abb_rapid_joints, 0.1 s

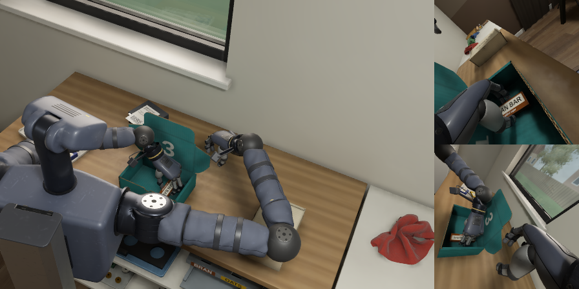R joints 75 93 -67 120 110 -49 -20, 449 -321 1007, 15 14 -98, 72 67 21, 45, tips 15 17 124, 24 77 125, 6 77 125, -10 40 66, -21 39 59. L joints 64 3 -80 77 85 -62 -38, 445 -167 801, 0 0 -100, 24 97 0, 30, tips 15 -23 125, 24 -68 125, 7 -69 125, -10 -42 56, -22 -42 51. Torso joints 632. Base. Camera -668 -455 2160, 71 8 -70, 20 -98 8
T_ROB_R: MoveAbsJ [75.2,93.0,-67.2,120.4,109.6,-49.4,-19.8], vmax, fine, tool0;
T_ROB_R: g_MoveTo 44.9;
T_ROB_R: Set_thumb [14.5,16.9,124.3];
T_ROB_R: Set_index [23.5,76.9,125.4];
T_ROB_R: Set_middle [6.3,76.8,125.2];
T_ROB_R: Set_ring [-10.0,40.5,66.2];
T_ROB_R: Set_little [-21.4,39.3,59.5];
T_ROB_L: MoveAbsJ [64.4,2.5,-79.8,76.9,84.7,-61.6,-37.6], vmax, fine, tool0;
T_ROB_L: g_MoveTo 30.0;
T_ROB_L: Set_thumb [14.9,-23.5,124.5];
T_ROB_L: Set_index [23.9,-68.3,125.3];
T_ROB_L: Set_middle [6.5,-68.6,124.9];
T_ROB_L: Set_ring [-10.3,-42.3,56.2];
T_ROB_L: Set_little [-21.8,-41.6,50.8];
Set_torso [631.8];
Set_base [0.0,0.0,0.0];

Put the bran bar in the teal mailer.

T_ROB_R: MoveAbsJ [75.3,93.0,-67.1,120.4,109.7,-49.7,-19.7], vmax, fine, tool0;
T_ROB_R: g_MoveTo 45.2;
T_ROB_R: Set_thumb [14.7,16.7,124.3];
T_ROB_R: Set_middle [6.3,77.2,125.2];
T_ROB_R: Set_ring [-10.3,40.5,66.6];
T_ROB_R: Set_little [-20.5,39.3,59.6];
T_ROB_L: MoveAbsJ [65.4,2.7,-81.1,76.9,85.9,-60.5,-37.4], vmax, fine, tool0;
T_ROB_L: g_MoveTo 32.0;
T_ROB_L: Set_thumb [14.8,-21.9,124.5];
T_ROB_L: Set_index [23.8,-69.8,125.3];
T_ROB_L: Set_middle [6.5,-70.1,125.0];
T_ROB_L: Set_ring [-10.3,-41.9,56.2];
T_ROB_L: Set_little [-21.4,-41.6,50.7];
Set_torso [630.5];
Set_base [-0.1,0.0,0.0];
